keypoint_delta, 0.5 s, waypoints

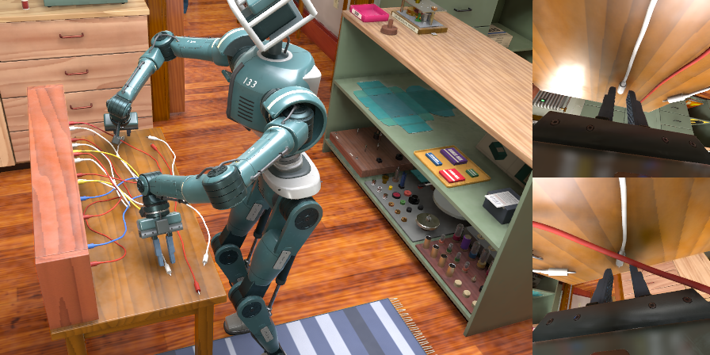R -438 1081 1729, -13 82 56, -97 0 -23, 30. L -191 1079 1099, 24 82 -52, 92 -1 40, 20. Base. Camera 1979, 4 58 81, 100 -7 0

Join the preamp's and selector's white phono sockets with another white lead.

R499512486499501499499501499 L502514497500501499500501499 B500500500
